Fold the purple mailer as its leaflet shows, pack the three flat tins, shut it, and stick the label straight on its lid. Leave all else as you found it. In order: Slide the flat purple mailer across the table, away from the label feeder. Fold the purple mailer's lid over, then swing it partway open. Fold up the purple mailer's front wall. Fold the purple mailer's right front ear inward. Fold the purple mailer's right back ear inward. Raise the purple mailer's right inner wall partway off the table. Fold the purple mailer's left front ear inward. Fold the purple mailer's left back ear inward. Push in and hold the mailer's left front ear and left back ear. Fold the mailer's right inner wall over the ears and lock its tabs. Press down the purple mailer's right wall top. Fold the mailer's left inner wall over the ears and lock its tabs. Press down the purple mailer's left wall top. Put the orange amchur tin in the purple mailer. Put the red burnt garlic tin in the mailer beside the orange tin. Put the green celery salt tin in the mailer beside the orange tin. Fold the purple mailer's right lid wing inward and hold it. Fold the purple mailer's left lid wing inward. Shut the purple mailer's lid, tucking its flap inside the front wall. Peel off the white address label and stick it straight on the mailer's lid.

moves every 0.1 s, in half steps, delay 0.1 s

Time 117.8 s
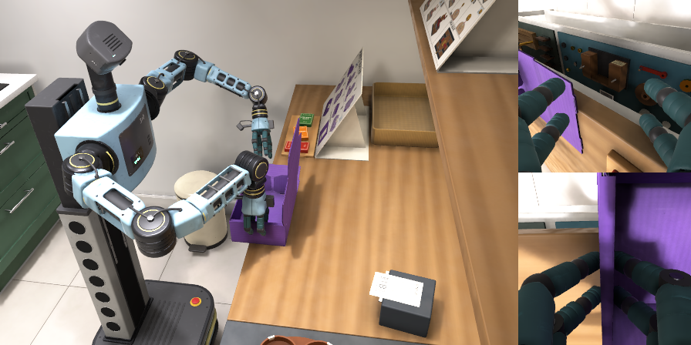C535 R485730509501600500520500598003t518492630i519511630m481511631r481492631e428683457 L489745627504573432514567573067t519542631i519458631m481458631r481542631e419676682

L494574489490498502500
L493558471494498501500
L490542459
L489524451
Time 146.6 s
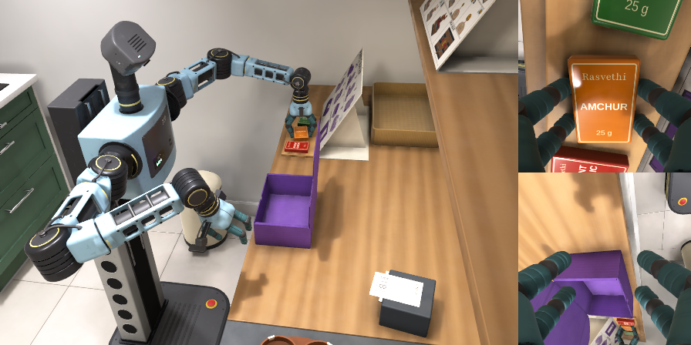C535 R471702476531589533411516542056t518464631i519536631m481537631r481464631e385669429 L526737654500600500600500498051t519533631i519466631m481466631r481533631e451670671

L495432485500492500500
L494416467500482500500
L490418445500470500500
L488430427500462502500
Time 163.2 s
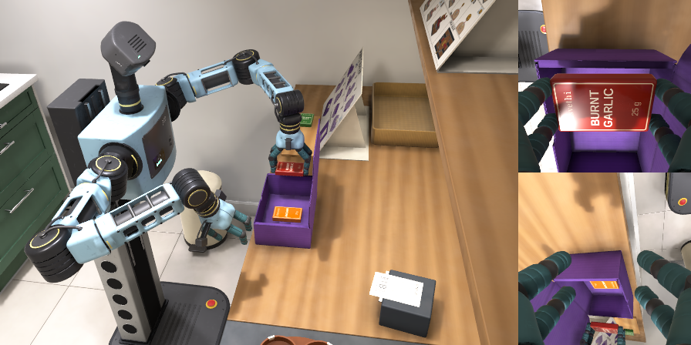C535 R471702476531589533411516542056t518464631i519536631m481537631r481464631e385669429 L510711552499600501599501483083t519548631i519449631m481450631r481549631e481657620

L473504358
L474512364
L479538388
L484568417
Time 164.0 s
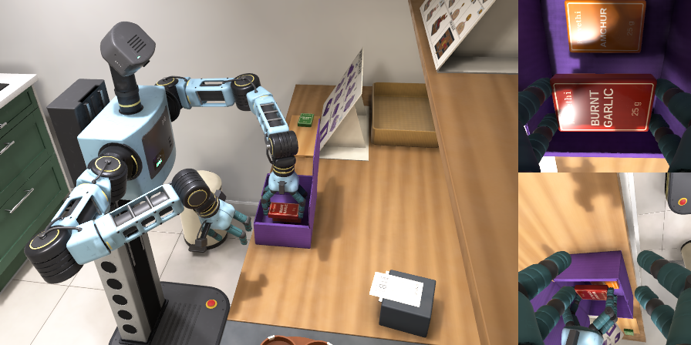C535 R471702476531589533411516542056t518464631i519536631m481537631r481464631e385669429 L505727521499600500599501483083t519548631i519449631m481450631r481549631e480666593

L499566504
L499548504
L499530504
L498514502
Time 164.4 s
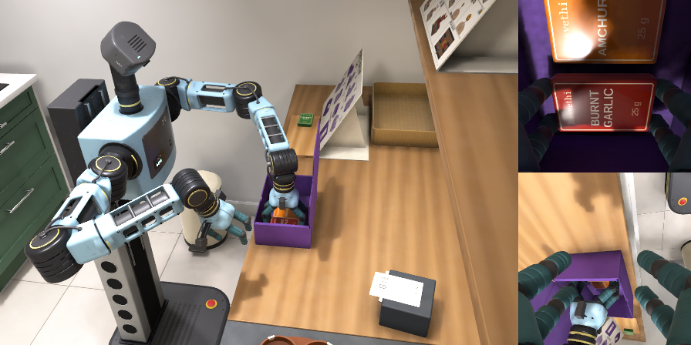C535 R471702476531589533411516542056t518464631i519536631m481537631r481464631e385669429 L505738521499600500598501483083t519548631i519449631m481450631r481549631e480670593

hold
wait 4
R499498504 L501498504
hold
hold
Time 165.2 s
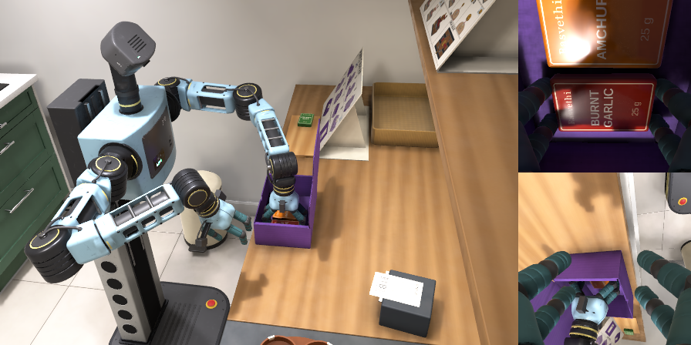C535 R471702476531589533411516542056t518464631i519536631m481537631r481464631e385669429 L505739521500600500599500483083t519548631i519449631m481450631r481549631e480671593

L499498504
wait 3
Lt500495501i500508501m500508501r500494501
Lt500501500i500501500m500501500r500501500
Lt500502500i500498500m500498500r500502500
L498496502t500504500i500495500m500495500r500504500
Lt500509500i500491500m500491500r500508500
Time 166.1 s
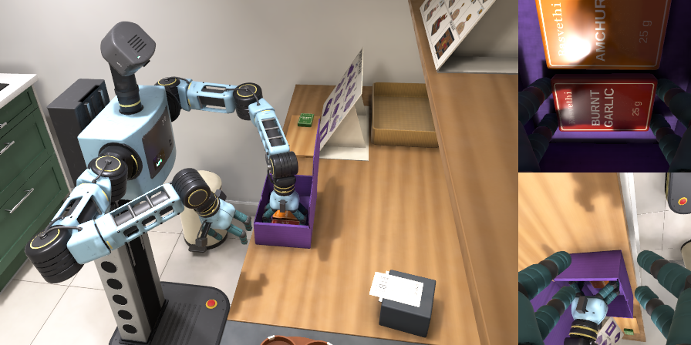C535 R471702476531589533411516542056t518464631i519536631m481537631r481464631e385669429 L505739521500600500599500483086t519551631i519448631m481448631r481551631e480671593

Lt500509500
Lt500505500i500497500m500496500r500505500
hold
L498492502m500501500
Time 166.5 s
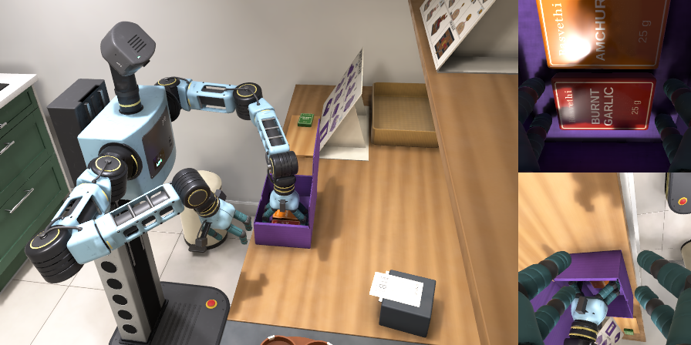C535 R471702476531589533411516542056t518464631i519536631m481537631r481464631e385669429 L505739521500600500599500483102t519559631i519441631m481441631r481558631e480671593

L496478503
L496452503
L498420502
L499394506
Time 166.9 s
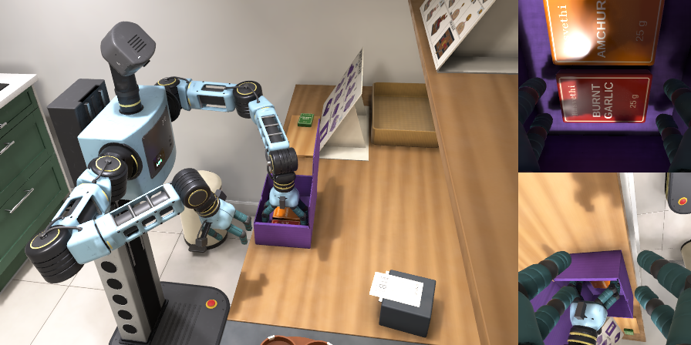C535 R471702476531589533411516542056t518464631i519536631m481537631r481464631e385669429 L505733521500600500599500483101t519559631i519442631m481442631r481558631e480668594

L500378510
L502388534
L509412571
L516444609
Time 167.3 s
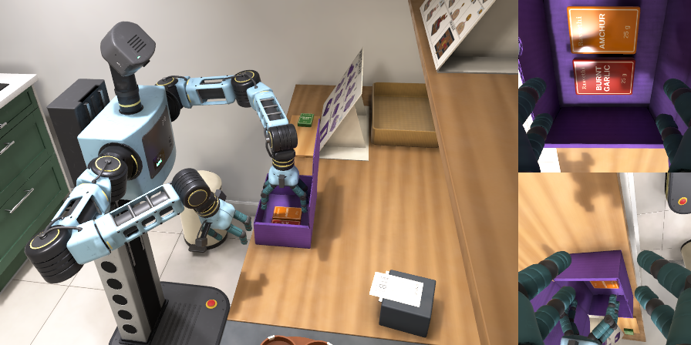C535 R471702476531589533411516542056t518464631i519536631m481537631r481464631e385669429 L505715525500600499599500483101t519559631i519442631m481442631r481558631e481659599

L521470632
L523488644
L524496646e494494621
L524498646
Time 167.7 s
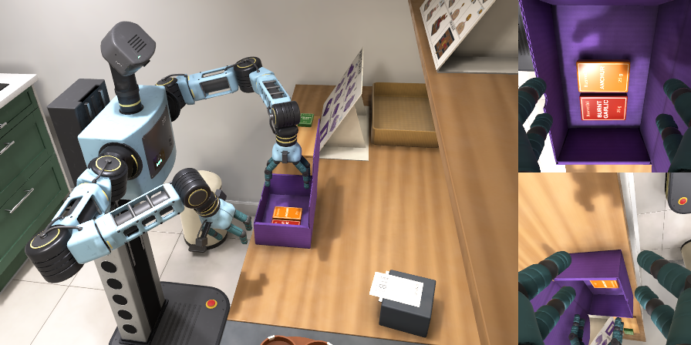C535 R471702476531589533411516542056t518464631i519536631m481537631r481464631e385669429 L509711547500600499599499483101t519559631i519442631m481442631r481558631e482657619

L522498647
L522498647502502502500
L522500647502506502500
L523502644502516502500
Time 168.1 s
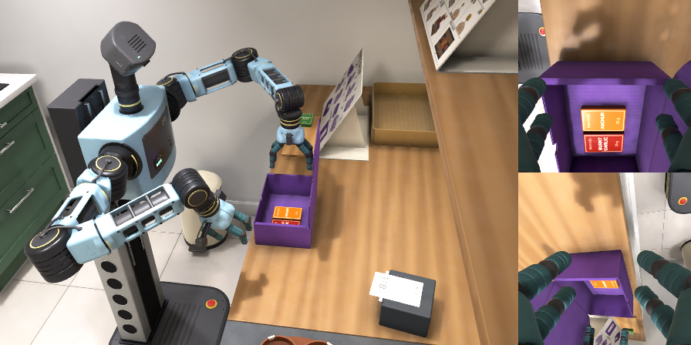C535 R471702476531589533411516542056t518464631i519536631m481537631r481464631e385669429 L513711569500600499598500482101t519559631i519442631m481442631r481558631e477658638

L523506642502528500500
L521508632502538500500
L519510623502544500500
L518510615502548500500
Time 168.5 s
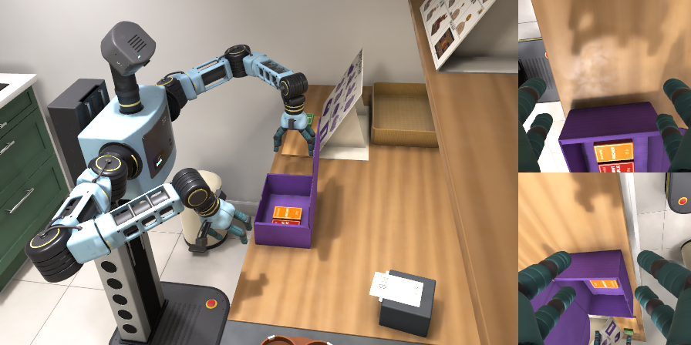C535 R471702476531589533411516542056t518464631i519536631m481537631r481464631e385669429 L517712591500600499593499464101t519559631i519442631m481442631r481558631e470661652

L517510611502550500500
L516510609502550500500e462506546
L516510607502550500500e463508542
L516508607500550500500e464506537
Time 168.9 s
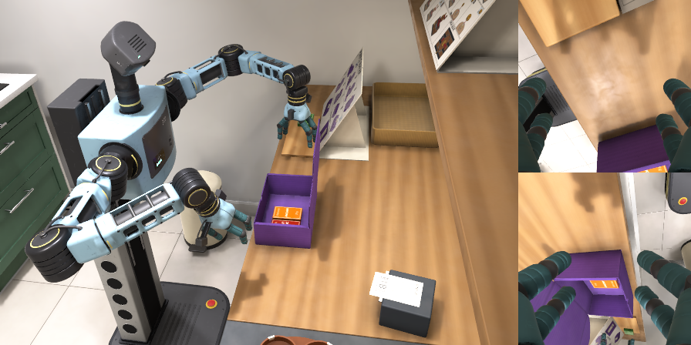C535 R471702476531589533411516542056t518464631i519536631m481537631r481464631e385669429 L520713608500600500580500440101t519559631i519442631m481442631r481558631e464662661

L516508607500550500500
L516508607500550500500
L516508605502548500500
L516508605502548500500
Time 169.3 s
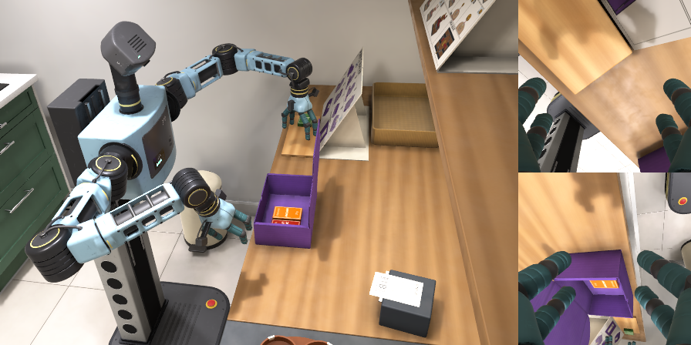C535 R471702476531589533411516542056t518464631i519536631m481537631r481464631e385669429 L523715625500600499560499420101t519559631i519442631m481442631r481558631e458664666

L518508605502550500500
L516508607502550500500
L516508605502550498500
L516508607502550498500
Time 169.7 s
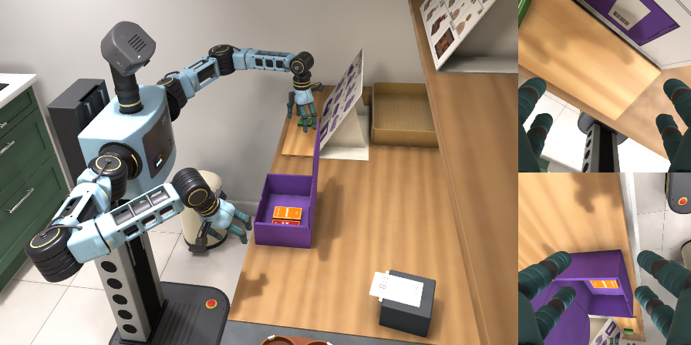C535 R471702476531589533411516542056t518464631i519536631m481537631r481464631e385669429 L526716642499600500536500407101t519559631i519442631m481442631r481558631e454666669

L516508605500550498500
L516508605500550500500
L516508605502550500500
L518508605502550500500
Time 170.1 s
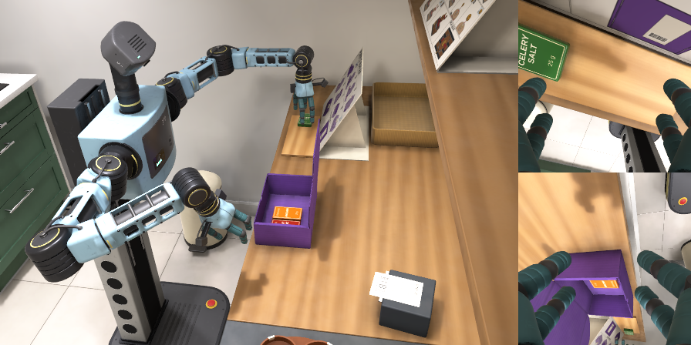C535 R471702477531589533411516542056t518464631i519536631m481537631r481464631e385669429 L529718660499600499509499400101t519559631i519442631m481442631r481558631e453667670

L518508605502548498500
L516506595502544498500
L511504579502538498500
L508502553502528500500
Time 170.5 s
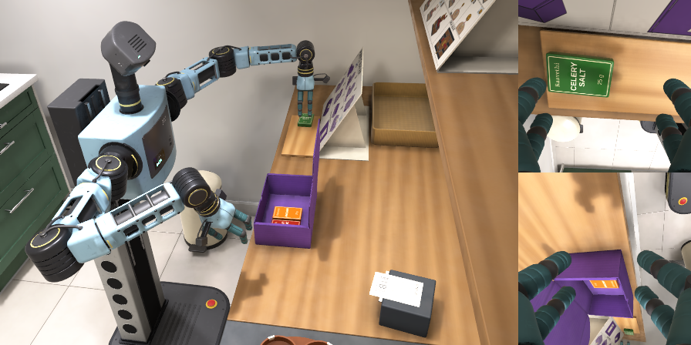C535 R471702477531589533411516542056t518464631i519536631m481537631r481464631e385669429 L532719675500600499484499401101t519559631i519442631m481442631r481558631e456668668

L504500530
hold
hold
hold
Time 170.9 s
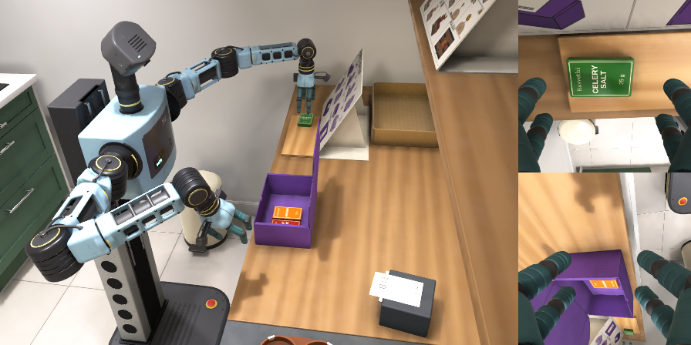C535 R471702477531589533411516542056t518464631i519536631m481537631r481464631e385669429 L533719679499600500477499403101t519559631i519442631m481442631r481558631e457668667

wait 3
R497500496 L497500496
hold
hold
L498498498
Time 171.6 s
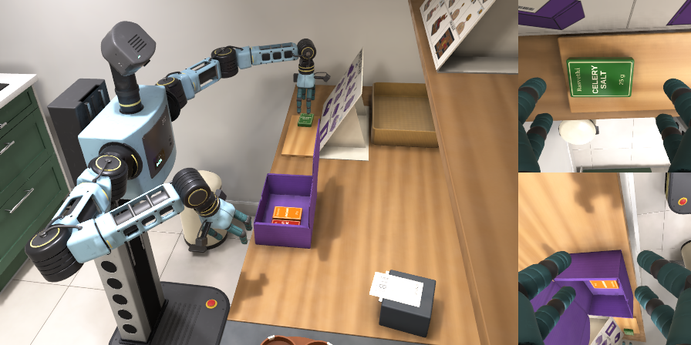C535 R471702476531589533411516542056t518464631i519536631m481537631r481464631e385669429 L533720679499600500477500403101t519559631i519442631m481442631r481558631e457668667

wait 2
L498514500
L498532502
L497556505
L497568507e502514498
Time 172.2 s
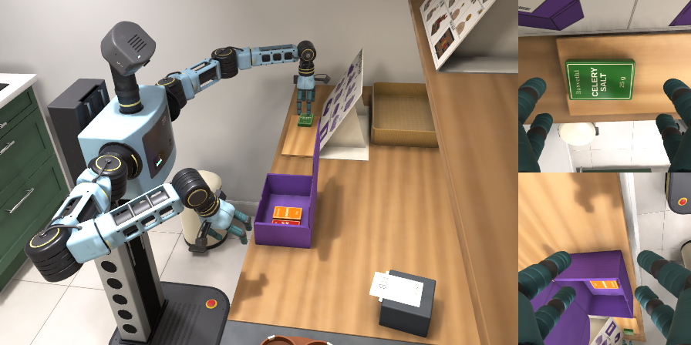C535 R471702476531589533411516542056t518464631i519536631m481537631r481464631e385669429 L533724679499600500477500403101t519559631i519442631m481442631r481558631e457669667

L497566507
L499556504
L498546502
L498536500
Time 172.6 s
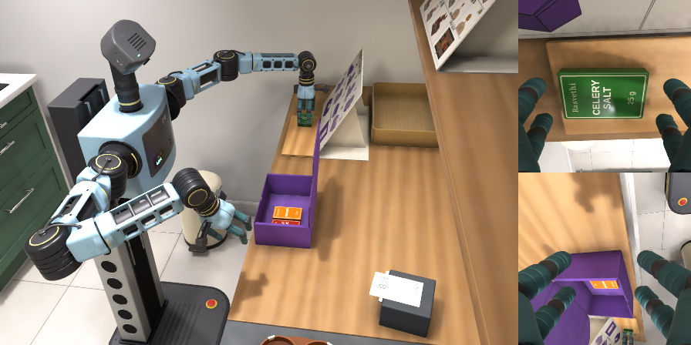C535 R471702476531589533411516542056t518464631i519536631m481537631r481464631e384668429 L533734680499600500477500403101t519559631i519442631m481442631r481558631e458671667

L498522500
hold
hold
hold
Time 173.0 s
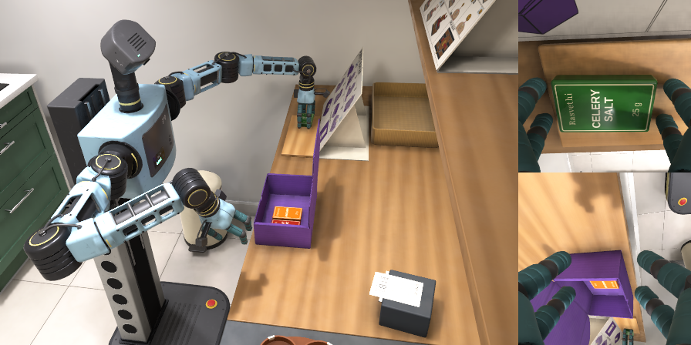C535 R471702476531589533411516542056t518464631i519536631m481537631r481464631e384668429 L533737680499600500477500403101t519559631i519442631m481442631r481558631e458672666

Rm500499500 L496498499t500494500i500506500m500506500r500495500
Rt500504500i500494500m500494500r500506500 Lt500488500i500512500m500512500r500489500
Rt500502500i500498500m500497500r500503500 Lt500488500i500512500m500512500
Rt500504500i500495500m500495500r500505500 Lt500488500i500511500m500512500r500490500
Rt500501500i500501500m500500501r500499500 Lt500499500i500501500m500501500r500501500
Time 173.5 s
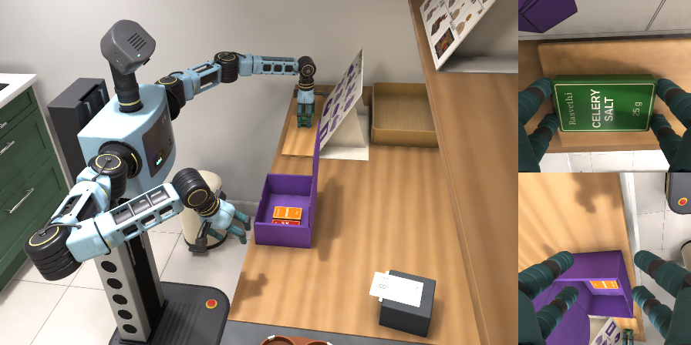C535 R471702476531589533411516542049t518467631i519533631m481533631r481467631e384668429 L533737680499600500477500403085t519550631i519449631m481449631r481551631e458672667

Ri500501500m500501500r500499500 Lt500496501i500507501m500506501r500496501
Rt500499500m500501500 Lt500492501i500513501m500513501r500490501
Lt500489501i500516501m500516501r500485501
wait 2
Lr500487501
hold
L498496498
L498478498
L497456496
L495430483500492498500
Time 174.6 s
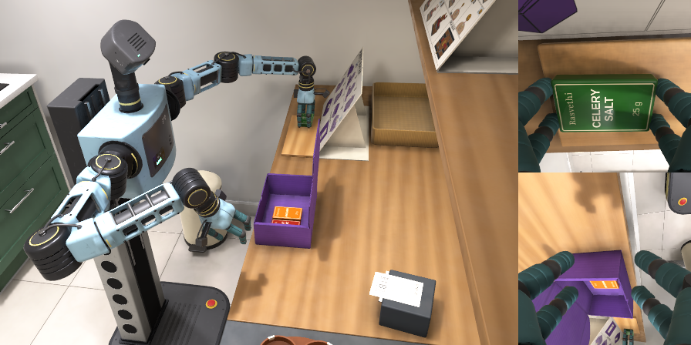C535 R471702476531589533411516542051t518466631i519534631m481534631r481466631e384668429 L533736680499600500477500403083t519549631i519450631m481451631r481550632e458671667

L491418463500484498500
L488422435500470500500
L484436414500462500500
L481448400500454502500
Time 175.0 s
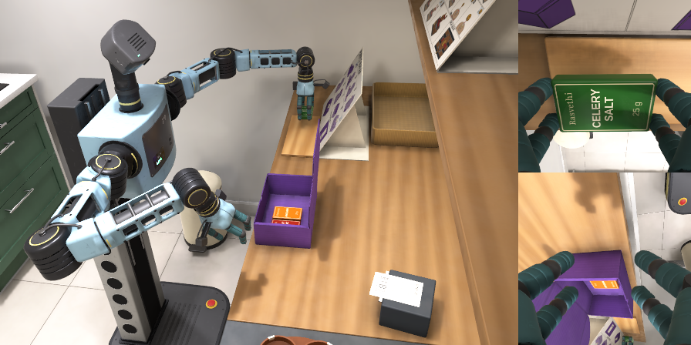C535 R471702476531589533411516542051t518466631i519534631m481534631r481466631e384668429 L532724674500600500487500401083t519549631i519450631m481451631r481550632e454668669

L480454396500452502500
L478456394498450502500
L478460394498452500500e505482495
L478466392498452500500e509482492
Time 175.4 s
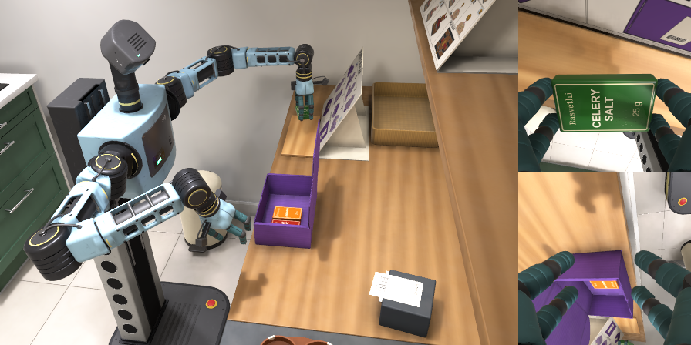C535 R471702476531589533411516542051t518466631i519534631m481534631r481466631e384668429 L529716658500600500513500401083t519549631i519450631m481451631r481550632e453667670

L480472392498452500500e512486490
L480478394498450502500
L480482394498450502500
L478490394498450502500
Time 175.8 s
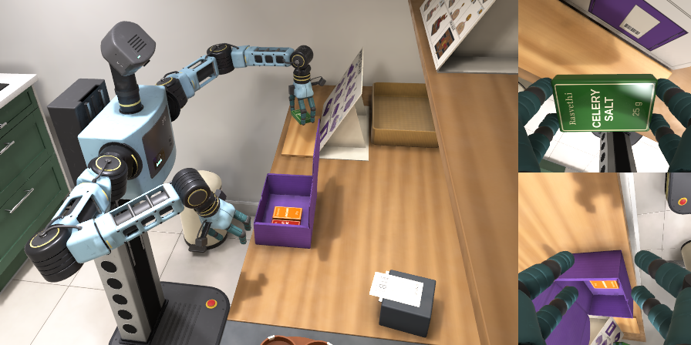C535 R471702476531589533411516542051t518466631i519534631m481534631r481466631e385669429 L526712640500600500540500408083t519549631i519450631m481451631r481550632e455664668

L478494394500452500500
L478496394500452500500
L478498396498452500500
L478498396498452500500
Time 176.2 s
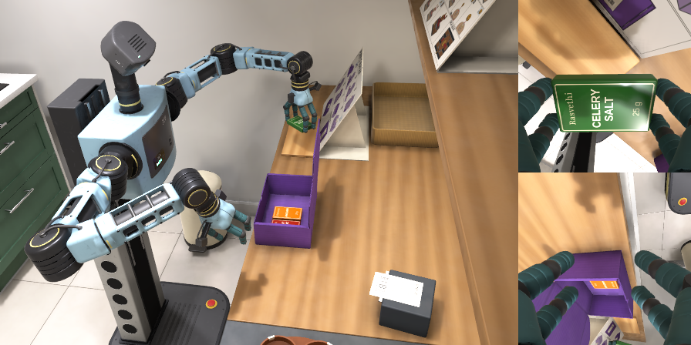C535 R471702476531589533411516542051t518466631i519534631m481534631r481466631e385669429 L523711623500600501563500422083t519549631i519450631m481451631r481550632e460663665

L478498396498452500500e536484463
L480498396498450500500
L480496396498450500500
L478498396500450500500
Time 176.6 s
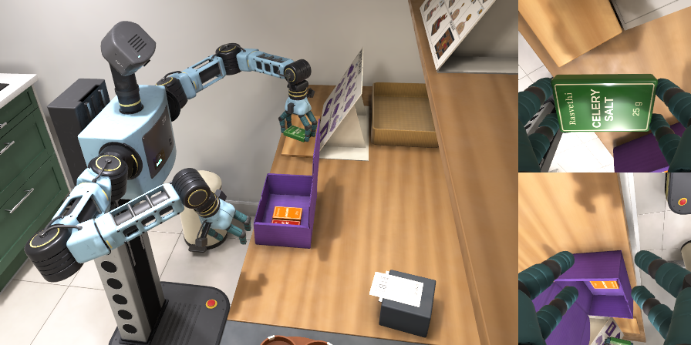C535 R471702476531589533411516542051t518466631i519534631m481534631r481466631e385669429 L520711607500600500582500442083t519549631i519450631m481451631r481550632e465661659

L478498394500452500500
L477498390500452500500
R500500500502500500500 L478498386498454500500
R520498496510504498500 L477500378498460500500
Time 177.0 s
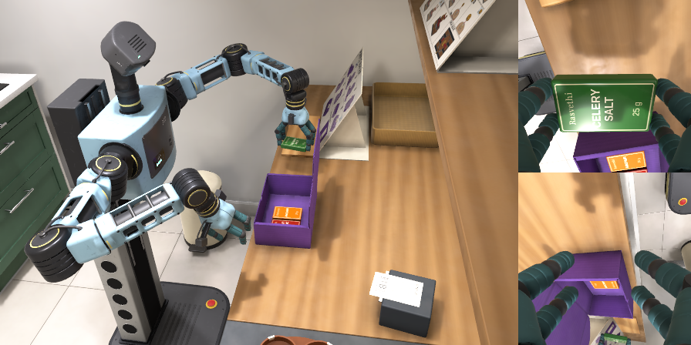C535 R471702476531589533411516542051t518466631i519534631m481534631r481466631e385669429 L517711589500600501594500467083t519549631i519450631m481451631r481550632e472659649

R543498490522510496500 L476500370498470500500
R568496485531516492500 L474502364498482500500e540486401
R582496480539520491500 L474508364
R592496479542522488500 L477530380
